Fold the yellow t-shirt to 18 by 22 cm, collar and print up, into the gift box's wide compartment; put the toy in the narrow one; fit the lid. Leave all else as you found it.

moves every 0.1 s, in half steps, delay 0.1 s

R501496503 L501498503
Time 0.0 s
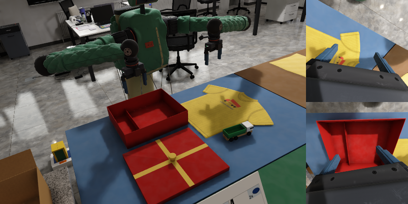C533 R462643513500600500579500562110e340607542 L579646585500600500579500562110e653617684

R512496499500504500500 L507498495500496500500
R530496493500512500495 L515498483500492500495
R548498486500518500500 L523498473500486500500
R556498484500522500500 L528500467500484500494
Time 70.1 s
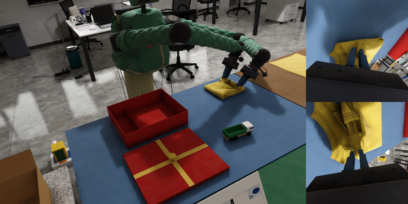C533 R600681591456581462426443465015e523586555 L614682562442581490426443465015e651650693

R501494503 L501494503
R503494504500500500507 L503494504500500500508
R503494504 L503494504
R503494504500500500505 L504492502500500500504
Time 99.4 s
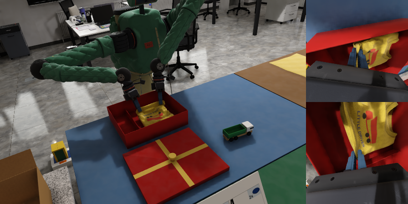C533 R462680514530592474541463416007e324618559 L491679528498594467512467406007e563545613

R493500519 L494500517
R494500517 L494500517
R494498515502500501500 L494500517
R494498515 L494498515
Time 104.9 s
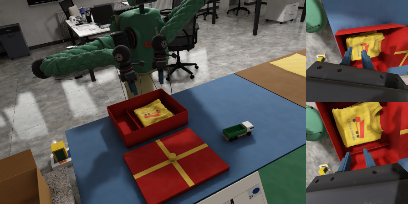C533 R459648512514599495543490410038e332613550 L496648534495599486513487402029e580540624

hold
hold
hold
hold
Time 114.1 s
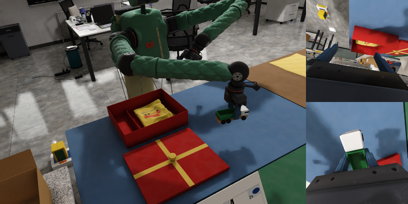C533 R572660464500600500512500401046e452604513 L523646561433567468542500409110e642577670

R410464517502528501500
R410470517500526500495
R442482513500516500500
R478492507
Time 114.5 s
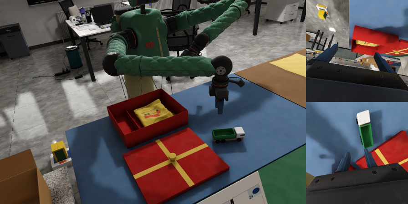C533 R555654466501600500494500400037e434601511 L523645561433567468542499409110e642578670

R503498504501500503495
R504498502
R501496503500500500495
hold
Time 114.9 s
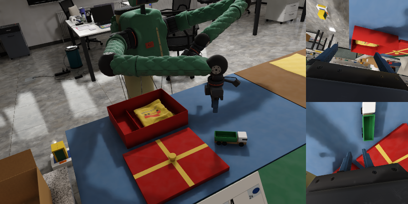C533 R554654467500600500493500400031e435601511 L523646561433567468542500409110e642578670

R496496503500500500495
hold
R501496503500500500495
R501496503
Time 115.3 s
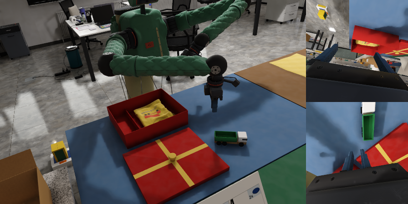C533 R554654467500600500493500400021e434601511 L523645561433567468542499409110e642577669

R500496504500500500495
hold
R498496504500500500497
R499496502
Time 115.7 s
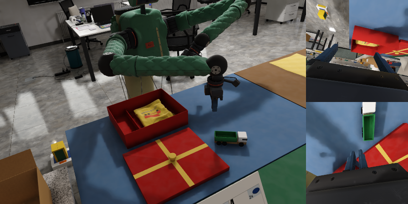C533 R554654467500600500493500400011e434601511 L523646561433567468542500409110e642578670

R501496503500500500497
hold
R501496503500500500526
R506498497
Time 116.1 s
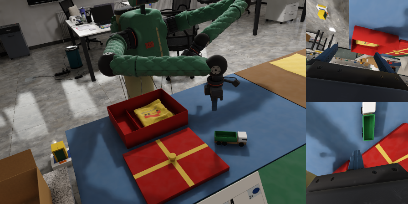C533 R554654467500600501493501400000e434601511 L523646561433567468542500409110e642578670

R515498488498502499532
R521500481497504501500
R524502481499504502513
R524504479500504500500
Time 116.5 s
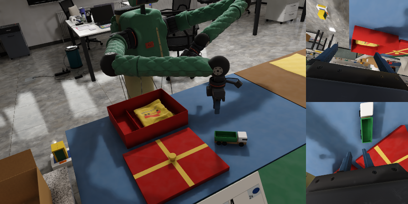C533 R556654464500600500492500400032e438602512 L523646561433567468542500409110e642578670

R525506477500504500508
R525508477498504499500
R527512478498506499509
R524514479498506499500
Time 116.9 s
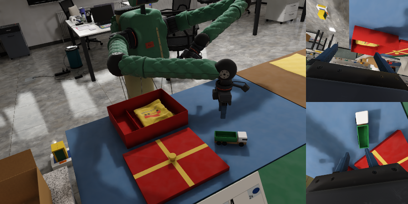C533 R562656459500600500489500401047e446603512 L523646561433567468542500409110e642577670

R525516477500506500509
R524516479500506500500
R523520482498506499510
R518522487497506501500
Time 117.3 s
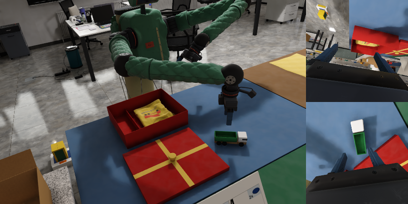C533 R567660453500600501484501401065e454605513 L523646561433567468542500409110e642577670

R513524489497506501505
R511524492500506500500
R508526493
R507530495
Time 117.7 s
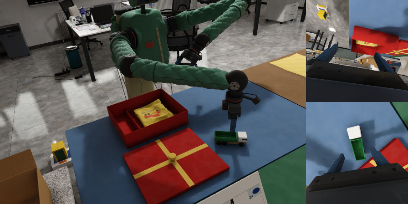C533 R570667450500600500480500402080e460609515 L523646561433567468542500409110e642577670

R504536497
R503540499
R502538501498500499496
R501534503
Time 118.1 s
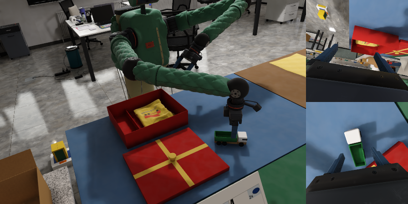C533 R571674449500600500480500402080e462612515 L523646561433567468542500409110e642577670

R501534503500500500494
R499532502
R500528504
R498524504
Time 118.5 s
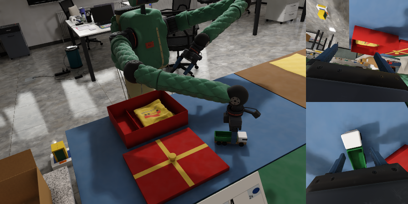C533 R572682449500600500480500402074e462616515 L523645561433567468542499409110e642577670

R500524504498500499496
R499522502
R500520504
R499510502
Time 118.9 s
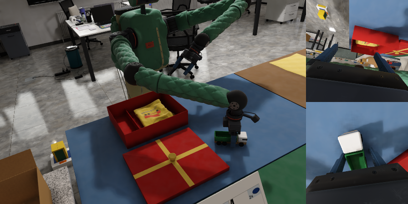C533 R571688449500600500480500402070e462620515 L523645561433567468542499409110e642577670

hold
hold
R500494504500500500460
R500496504500500500460
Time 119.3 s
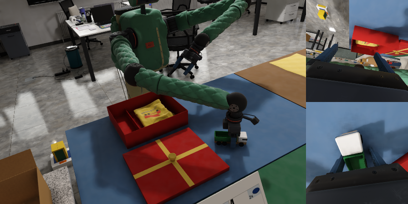C533 R571690449500600500480500402070e462620515 L523646561433567468542500409110e642577670

R500496504500500500460
R499496502500500500460
R499496502500500500490
R498496504499500502490
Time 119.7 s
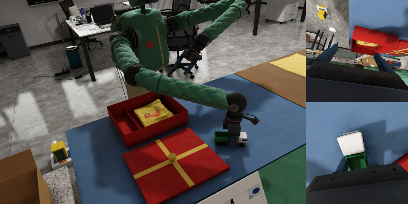C533 R571690449500600500480500402046e462620515 L523646561433567468542500409110e642577670

R500496504499500502490
hold
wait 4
R496496503
hold
